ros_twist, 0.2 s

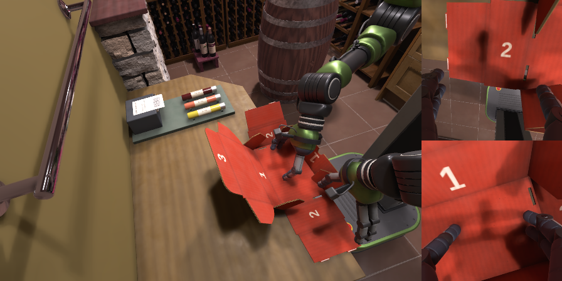R 508 -23 841, 34 -10 -94, -21 -98 3, 90, tips 0 -53 145, 12 52 147, -12 55 145. L 451 160 865, 8 11 -99, 0 -99 -11, 126, tips 0 74 146, 12 -74 147, -12 -74 147. Base. Camera 750 266 1410, -8 -61 -78, -95 28 -12

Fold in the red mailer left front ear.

right_twist: {linear: {x: 0.000, y: 0.000, z: 0.000}, angular: {x: 0.00, y: 0.00, z: 0.00}}
right_gripper: {position: 0.087}
right_thumb: {thumb_x: 0.000, thumb_y: 0.000, thumb_z: 0.000}
right_index: {index_x: 0.000, index_y: 0.000, index_z: 0.000}
right_middle: {middle_x: 0.000, middle_y: 0.000, middle_z: 0.000}
left_twist: {linear: {x: -0.033, y: -0.027, z: -0.014}, angular: {x: 0.00, y: 0.00, z: 0.00}}
left_gripper: {position: 0.126}
left_thumb: {thumb_x: 0.000, thumb_y: 0.006, thumb_z: -0.001}
left_index: {index_x: 0.000, index_y: 0.000, index_z: 0.000}
left_middle: {middle_x: 0.000, middle_y: 0.000, middle_z: 0.000}
cmd_vel: {linear: {x: 0.000, y: 0.000}, angular: {z: 0.00}}
